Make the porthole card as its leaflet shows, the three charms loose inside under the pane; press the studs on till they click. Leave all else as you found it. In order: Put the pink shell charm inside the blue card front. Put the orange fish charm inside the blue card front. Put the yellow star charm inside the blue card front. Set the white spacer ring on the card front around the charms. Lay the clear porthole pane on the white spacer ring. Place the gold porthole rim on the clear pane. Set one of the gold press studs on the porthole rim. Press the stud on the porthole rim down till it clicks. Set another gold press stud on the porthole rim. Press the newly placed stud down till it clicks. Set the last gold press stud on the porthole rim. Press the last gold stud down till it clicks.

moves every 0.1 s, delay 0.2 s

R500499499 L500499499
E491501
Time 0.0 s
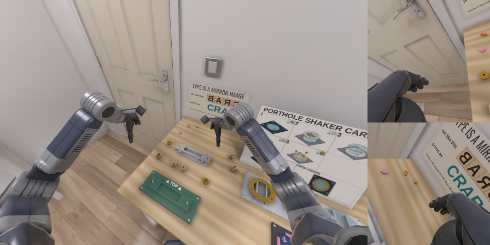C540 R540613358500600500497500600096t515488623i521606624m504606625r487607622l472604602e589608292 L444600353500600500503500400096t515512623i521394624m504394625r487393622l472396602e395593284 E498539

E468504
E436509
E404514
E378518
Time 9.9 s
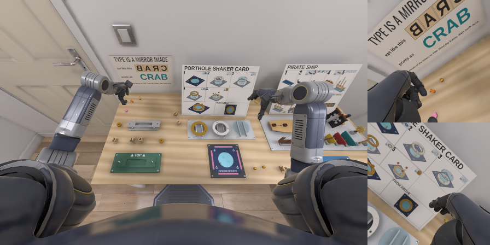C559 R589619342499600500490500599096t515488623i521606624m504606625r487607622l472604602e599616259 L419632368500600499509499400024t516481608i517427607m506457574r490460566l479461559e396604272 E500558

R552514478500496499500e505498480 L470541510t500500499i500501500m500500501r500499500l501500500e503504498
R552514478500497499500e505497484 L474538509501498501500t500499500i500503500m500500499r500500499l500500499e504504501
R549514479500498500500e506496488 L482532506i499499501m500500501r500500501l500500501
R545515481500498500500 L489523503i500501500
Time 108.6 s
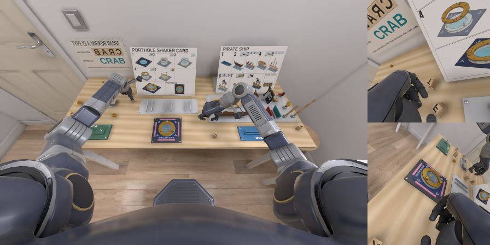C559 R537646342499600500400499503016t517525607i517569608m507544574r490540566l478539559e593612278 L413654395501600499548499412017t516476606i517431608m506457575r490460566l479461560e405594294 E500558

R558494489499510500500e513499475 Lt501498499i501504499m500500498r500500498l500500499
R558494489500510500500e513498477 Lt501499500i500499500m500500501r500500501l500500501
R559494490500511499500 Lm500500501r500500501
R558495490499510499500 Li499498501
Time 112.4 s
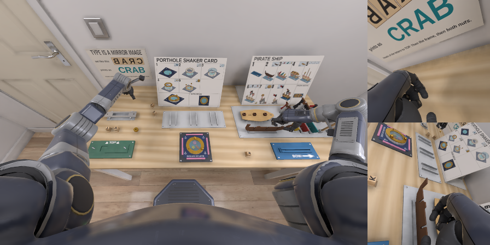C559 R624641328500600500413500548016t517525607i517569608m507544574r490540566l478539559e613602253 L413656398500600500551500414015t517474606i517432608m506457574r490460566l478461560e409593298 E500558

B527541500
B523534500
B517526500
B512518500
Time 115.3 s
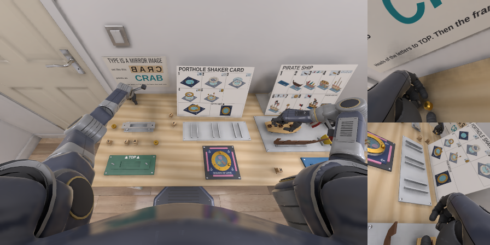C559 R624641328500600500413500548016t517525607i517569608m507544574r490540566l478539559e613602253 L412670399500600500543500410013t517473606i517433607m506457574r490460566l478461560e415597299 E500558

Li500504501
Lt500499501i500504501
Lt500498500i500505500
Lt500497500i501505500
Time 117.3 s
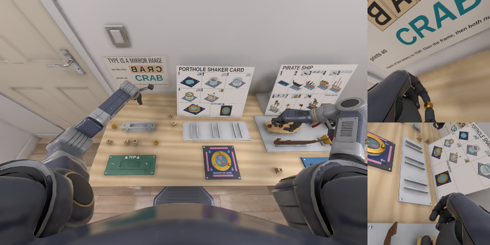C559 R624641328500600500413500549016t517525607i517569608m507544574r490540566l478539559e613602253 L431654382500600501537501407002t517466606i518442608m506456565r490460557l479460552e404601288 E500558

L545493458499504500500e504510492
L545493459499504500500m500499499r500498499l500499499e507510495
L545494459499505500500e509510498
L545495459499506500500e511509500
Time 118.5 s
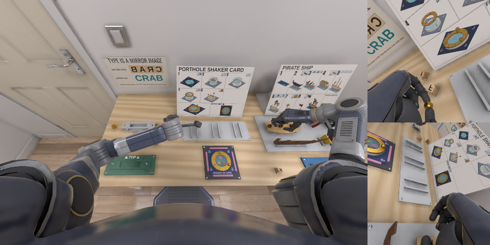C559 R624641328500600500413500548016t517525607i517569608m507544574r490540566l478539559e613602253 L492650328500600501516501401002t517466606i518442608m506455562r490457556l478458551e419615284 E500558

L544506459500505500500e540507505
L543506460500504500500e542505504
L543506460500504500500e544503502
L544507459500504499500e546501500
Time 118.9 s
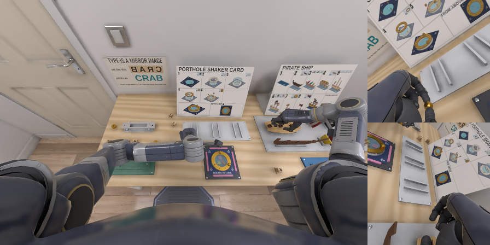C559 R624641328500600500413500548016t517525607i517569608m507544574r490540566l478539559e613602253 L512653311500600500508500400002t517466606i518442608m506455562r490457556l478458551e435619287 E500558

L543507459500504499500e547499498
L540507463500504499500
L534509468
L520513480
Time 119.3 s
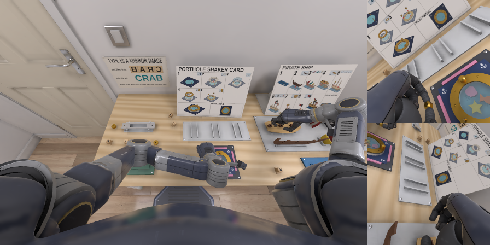C559 R624641328500600500413500549016t517525607i517569608m507544574r490540566l478539559e613602253 L531656293500600500503500400002t517466606i518442608m506455562r490457556l478458551e455619287 E500558

L507514491500501500500
L500509497
hold
L499500500
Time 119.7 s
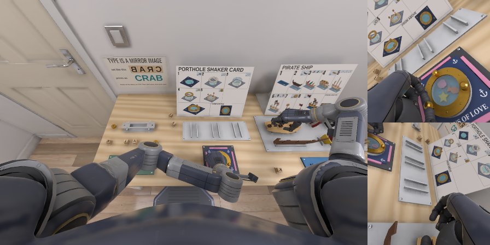C559 R624641328500600500413500549016t517525607i517569608m507544574r490540566l478539559e613602253 L539661286499600500501500400002t517466606i518442608m506455562r490457556l478458551e466619284 E500558

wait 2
L499500500
L498502500
L498503500
L499503500
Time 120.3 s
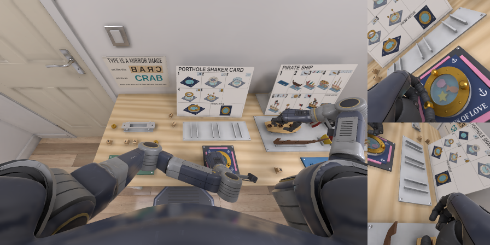C559 R624641328500600500413500548016t517525607i517569608m507544574r490540566l478539559e613602253 L539662286500600500501500400002t517466606i518442608m506455562r490457556l478458551e465619284 E500558

L499503499
L499502499
L499501499
hold
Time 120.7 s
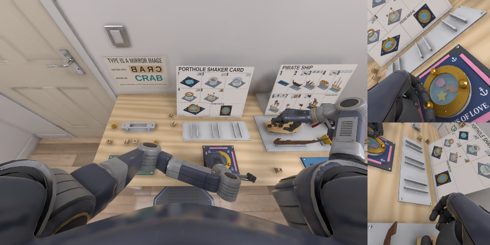C559 R624641328500600500413500548016t517525607i517569608m507544574r490540566l478539559e613602253 L539663287500600500501500400002t517466606i518442608m506455562r490457556l478458551e465620284 E500558

hold
hold
Lt501497499i501503498
Lt500499500i500501500
Lt500502500i500499500
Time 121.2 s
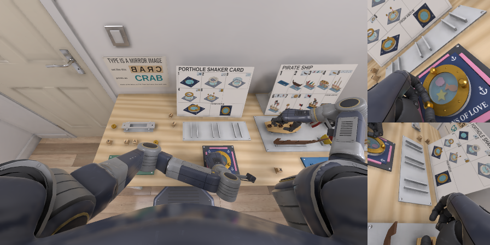C559 R624641328500600500413500548016t517525607i517569608m507544574r490540566l478539559e613602253 L539664287500600500501500400002t517466606i518442608m506455562r490457556l478458551e465620284 E500558

Lt500503500i500497500
Lt500504500i500496500
Lt500508501i499491500m500501503r500501502l500501501
Lt500506500m500501506r500503503l501503503
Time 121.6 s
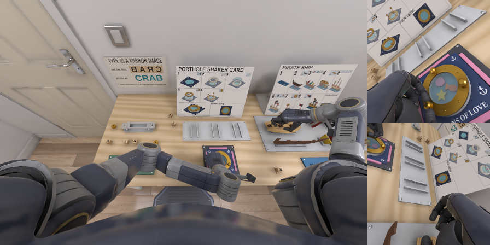C559 R624641328500600500413500548016t517525607i517569608m507544574r490540566l478539559e613602253 L539664287500600500501500400006t518468606i518440608m506455562r490457556l478458551e465620284 E500558

Lr500502506l500501504
Lm500500506r500501504l500501503
Lm500500506r500500503l500500506
L500499499m500501505r500500502
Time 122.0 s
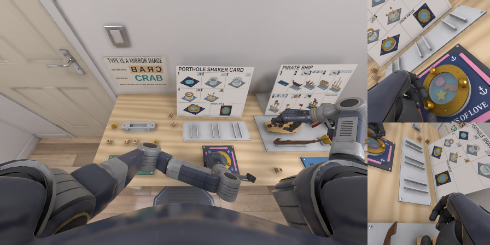C559 R624641328500600500413500548016t517525607i517569608m507544574r490540566l478539559e613602253 L539664287500600500501500400016t518475606i517432608m506456568r490460560l478460554e465620284 E500558

Lr500500502
L499496499r500500502
L499492500m500500501r500500502
L499491498r500500502
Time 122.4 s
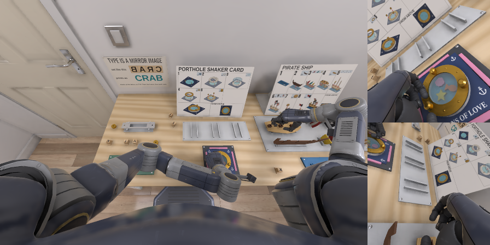C559 R624641328500600500413500548016t517525607i517569608m507544574r490540566l478539559e613602253 L539664286500600500501500400016t518475606i517432608m506457574r490460563l478461559e465620284 E500558

L499492494r500500502
L499494490e505498501
L499498485e506499499
L499502486
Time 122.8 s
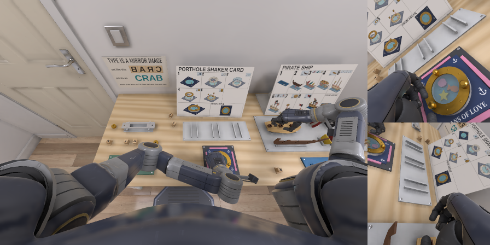C559 R624641328500600500413500548016t517525607i517569608m507544574r490540566l478539559e613602253 L539660285500600500501500400016t518475606i517432608m506457574r490460565l478460559e466619284 E500558

L499505493
L500506498
L499507499t499500500
L499508499
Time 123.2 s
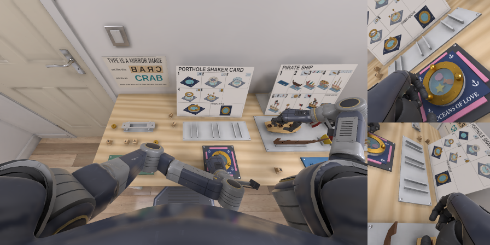C559 R624641328500600500413500549016t517525607i517569608m507544574r490540566l478539559e613602253 L539661281500600500501500400015t518475606i517432607m506457574r490460566l478460559e467620283 E500558

L499509498i499498502
L499509497i499497503
L498508497i499497504
Li499497505
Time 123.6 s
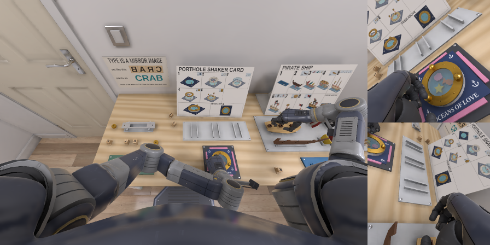C559 R624641328500600500413500548016t517525607i517569608m507544574r490540566l478539559e613602253 L539662282500600501501501400015t517475606i518433605m506457574r490460566l478460559e467620283 E500558

Li498496506
hold
Lt500503500i498491506
L498501497t498510502i496480507
L498493497t498512505i496475510
L497485500498501501500t498510505i496475508
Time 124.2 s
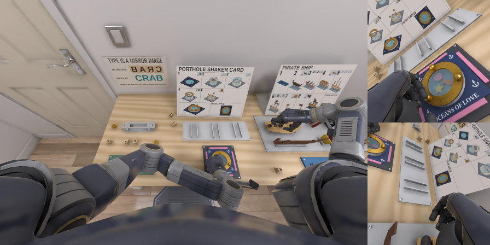C559 R624641329500600500413500548016t517525607i517569608m507544574r490540566l478539559e613602254 L539662282501600502501502400016t517475606i518433605m506457574r490460566l478460559e467620283 E500558

L494479501499504500500i498487503
L485472502500512500500t500502501i501505499e483495514
L474469503500522500500i502510498e466494519
L467470504499527500500i501509498e454494520
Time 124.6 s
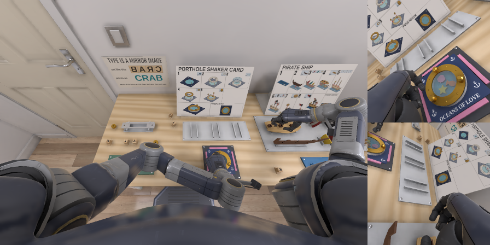C559 R623641328500600500413500548016t517525607i517569608m507544574r490540566l478539559e613602253 L538656281500600500498500400041t515488611i513407615m506457574r490460566l478460559e466619284 E500558

L465472504500528500500e450491519
L470480503500521500500e456490513
L477491502500512501500i500501500
L487497501500505501500
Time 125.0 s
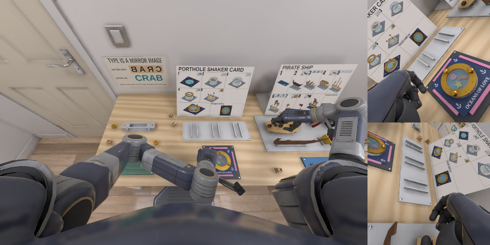C559 R624641328500600500413500548016t517525607i517569608m507544574r490540566l478539559e613602253 L525643283501600500461500408036t515488611i515417613m506457574r490460566l478460559e448616292 E500558

L495499500
L499500500500500500500
hold
hold
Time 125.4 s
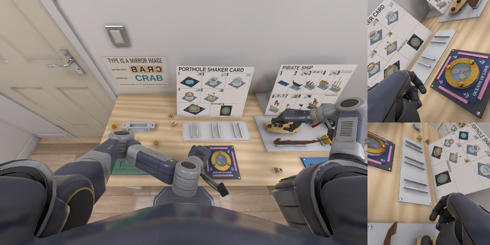C559 R624641328500600500413500548016t517525607i517569608m507544574r490540566l478539559e613602253 L519640284500600500451500413036t515488612i515418613m506457574r490460566l478460559e439614294 E500558

hold
hold
hold
hold
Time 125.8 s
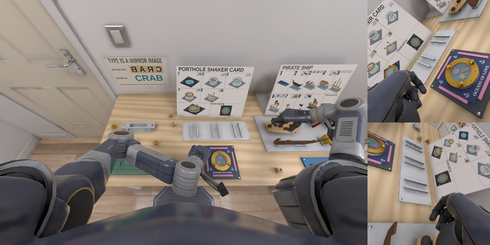C559 R624641328500600500413500549016t517525607i517569608m507544574r490540566l478539559e613602253 L519640284500600500451500413036t515488612i515418613m506457574r490460566l478460559e439614294 E500558

hold
hold
hold
hold
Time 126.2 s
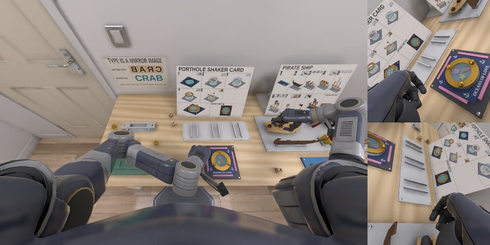C559 R624641328500600500413500548016t517525607i517569608m507544574r490540566l478539559e613602253 L519640284500600500451500413036t515488612i515418613m506457574r490460566l478460559e439614294 E500558

done
